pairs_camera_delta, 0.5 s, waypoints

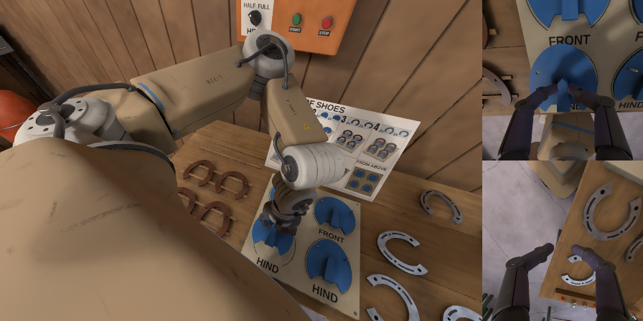R 425 413 310, 0 63 78, 11 -77 62, 27, tips 0 -22 146, 0 21 146. L 98 201 510, -1 63 78, 91 33 -26, 10, tips 0 14 144, 0 -13 146. Base. Head 49 51. Camera 599, 0 -63 -78

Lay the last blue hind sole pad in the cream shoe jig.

R: position x=+0 y=+0 z=+0 grip=-1 thumb thumb_x=+0 thumb_y=+0 thumb_z=+0 index index_x=+0 index_y=-1 index_z=+0 | L: position x=+10 y=+18 z=-6 rotation rx=+0.0 ry=+0.0 rz=-0.6 grip=-10 thumb thumb_x=+0 thumb_y=-36 thumb_z=-25 index index_x=+0 index_y=+50 index_z=-42 | base forward=+0 left=+0 turn_left=+0.0
